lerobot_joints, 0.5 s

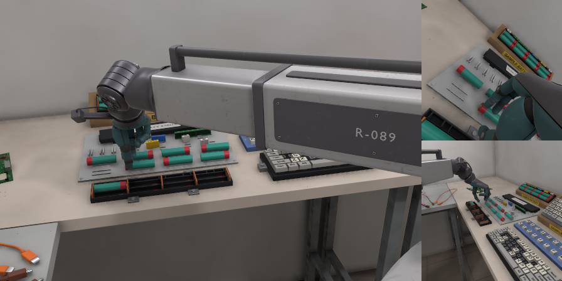R joints -28 86 164 -30 -63 55, 724 281 35, -1 -1 -100, 95 -32 0, 28, tips 15 26 121, 24 69 123, 6 69 123, -9 31 78, -18 32 70. Torso joints 592. Base. Camera -117 513 494, 80 -41 -44, -47 -88 -4
{"j1.pos": -28.2, "j2.pos": 86.1, "j3.pos": 164.3, "j4.pos": -29.9, "j5.pos": -63.1, "j6.pos": 54.8, "grip.pos": 30, "thumb_x.pos": 14.6, "thumb_y.pos": 26.2, "thumb_z.pos": 121.5, "index_x.pos": 24.1, "index_y.pos": 69.0, "index_z.pos": 122.8, "middle_x.pos": 5.8, "middle_y.pos": 68.8, "middle_z.pos": 122.8, "ring_x.pos": -8.5, "ring_y.pos": 31.2, "ring_z.pos": 78.0, "little_x.pos": -18.4, "little_y.pos": 31.7, "little_z.pos": 70.2, "t1.pos": 592.2, "forward.pos": 0.0, "left.pos": 0.0, "turn_left.pos": 0.0}

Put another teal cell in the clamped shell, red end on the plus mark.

{"j1.pos": -25.1, "j2.pos": 85.9, "j3.pos": 164.7, "j4.pos": -28.6, "j5.pos": -60.6, "j6.pos": 51.8, "grip.pos": 30, "thumb_x.pos": 14.7, "thumb_y.pos": 26.4, "thumb_z.pos": 121.7, "index_x.pos": 24.1, "index_y.pos": 68.8, "index_z.pos": 122.8, "middle_x.pos": 6.8, "middle_y.pos": 69.8, "middle_z.pos": 122.7, "ring_x.pos": -8.5, "ring_y.pos": 31.2, "ring_z.pos": 76.8, "little_x.pos": -18.1, "little_y.pos": 32.0, "little_z.pos": 70.8, "t1.pos": 592.2, "forward.pos": -0.1, "left.pos": 0.0, "turn_left.pos": 0.0}
